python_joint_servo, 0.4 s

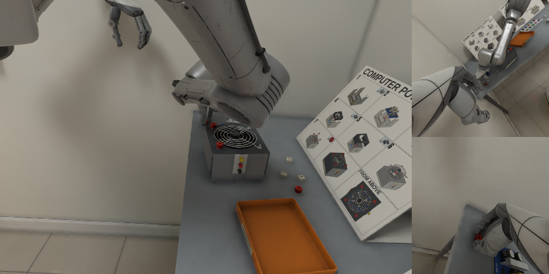R joints 45 12 -73 68 13 -48 60, 670 71 18, 5 1 -100, 92 40 5, 15, tips 16 34 134, 26 64 135, 7 68 135, -12 47 60. L joints 15 39 -4 133 65 -94 -9, 502 258 270, 0 -1 -100, -56 83 0, 49, tips 13 -18 134, 25 -84 135, 6 -84 135, -11 -84 131. Torso joints 850. Base. Camera -1 -447 438, 69 52 -50, 63 -77 7
right.servo_j([0.790, 0.208, -1.275, 1.187, 0.218, -0.836, 1.056])
right.gripper.move(0.015)
right.move_thumb(0.016, 0.034, 0.134)
right.move_index(0.026, 0.064, 0.135)
right.move_middle(0.007, 0.068, 0.135)
right.move_ring(-0.012, 0.047, 0.060)
left.servo_j([0.254, 0.689, -0.073, 2.328, 1.132, -1.640, -0.161])
left.gripper.move(0.049)
left.move_thumb(0.013, -0.018, 0.134)
left.move_index(0.025, -0.084, 0.135)
left.move_middle(0.006, -0.084, 0.135)
left.move_ring(-0.011, -0.084, 0.131)
torso.move(0.850)
base.move(0.000, 0.000, 0.000)

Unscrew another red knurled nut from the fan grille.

right.servo_j([0.794, 0.214, -1.271, 1.204, 0.224, -0.849, 1.053])
right.gripper.move(0.025)
right.move_thumb(0.015, 0.030, 0.134)
right.move_index(0.025, 0.071, 0.135)
right.move_middle(0.007, 0.071, 0.135)
right.move_ring(-0.010, 0.044, 0.070)
left.move_middle(0.007, -0.084, 0.135)
